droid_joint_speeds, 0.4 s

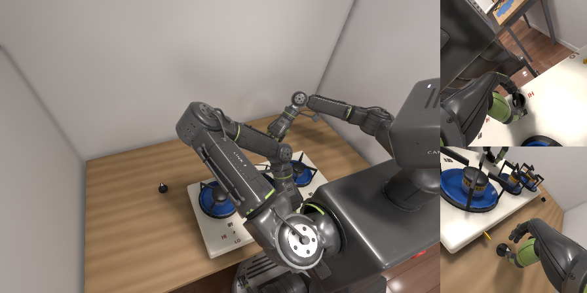R joints 71 32 -77 75 109 -76 -73, 491 -98 58, 0 0 -100, -33 94 0, 27, tips 15 26 124, 23 68 125, 6 68 125, -10 40 66, -21 39 59. L joints 110 20 -125 129 133 -55 -102, 188 80 86, -1 -1 -100, 100 2 -1, 44, tips 14 -17 124, 24 -76 125, 6 -76 125, -10 -41 59, -22 -40 54. Torso joints 452. Base. Camera -42 421 799, 61 -27 -74, -37 -93 3

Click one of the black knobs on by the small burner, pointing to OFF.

[0.00, 0.00, 0.00, 0.00, 0.00, 0.00, 0.00, 0.72, 0.000, 0.000, 0.000, 0.000, 0.000, 0.000, 0.000, 0.000, 0.000, 0.000, 0.000, 0.000, 0.000, 0.000, 0.000, -0.06, 0.07, 0.11, 0.01, -0.05, -0.10, 0.09, 0.53, 0.000, 0.000, 0.000, 0.000, 0.000, 0.000, 0.000, 0.000, 0.000, 0.000, 0.002, 0.011, 0.002, 0.001, 0.011, 0.002, 0.000, 0.000, 0.000]
